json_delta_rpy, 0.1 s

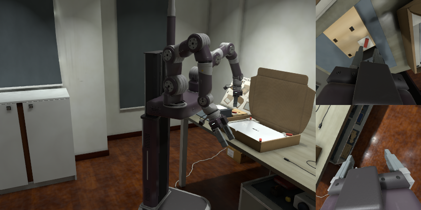R 369 -251 160, 56 -5 -83, -8 -100 1, 93. L 236 599 111, 0 -1 -100, 17 -99 1, 32. Base. Camera 596 -1422 662, -44 85 -27, 89 46 1

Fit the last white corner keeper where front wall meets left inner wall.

{"left": {"position": {"x": -0.6, "y": 0.9, "z": -0.4}, "rotation": {"roll": 0.2, "pitch": -0.1, "yaw": -0.5}}}
